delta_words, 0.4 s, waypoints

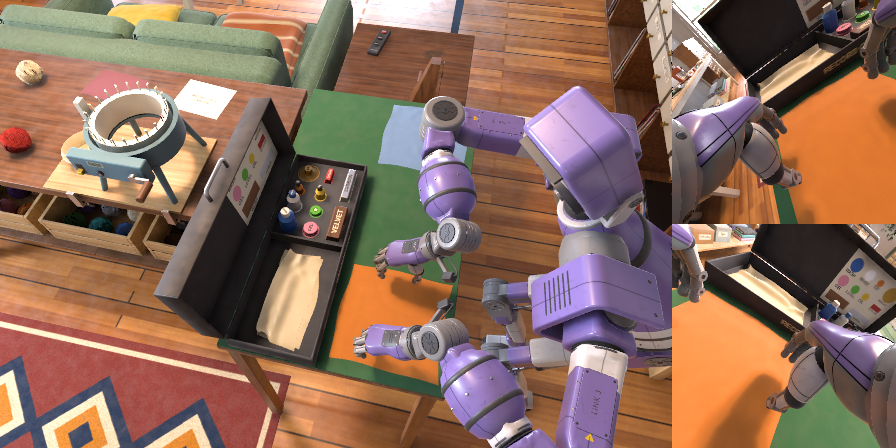R 106 1043 519, -2 100 -3, -97 -1 26, 63, tips 15 8 125, 21 85 126, 4 86 125, -12 86 122. L 60 1042 345, 0 100 4, 97 1 -26, 62, tips 15 -8 124, 21 -86 125, 4 -85 125, -13 -86 121. Base. Camera 1096, -4 84 54, 100 4 0

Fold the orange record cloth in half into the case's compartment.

R right 3 down 39 near 1 tipaway 0 close 1t500501500i500500500m500500500r500500500 L right 2 down 39 near 1 close 1t500499500i500500500m500500500r500500500 B500500500
